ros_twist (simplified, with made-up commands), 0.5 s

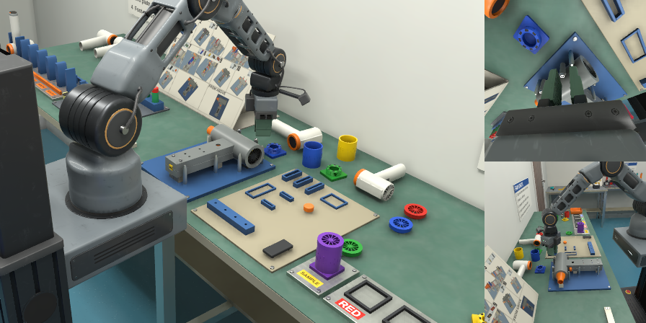R 574 52 96, 0 0 -100, -65 -76 0, 17. Base. Camera -519 -899 787, 64 60 -48, 70 -72 4

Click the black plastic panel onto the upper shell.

twist: {linear: {x: -0.122, y: -0.134, z: 0.003}, angular: {x: -0.01, y: 0.01, z: 0.28}}
gripper: {position: 0.044}
cmd_vel: {linear: {x: 0.000, y: 0.000}, angular: {z: 0.000}}
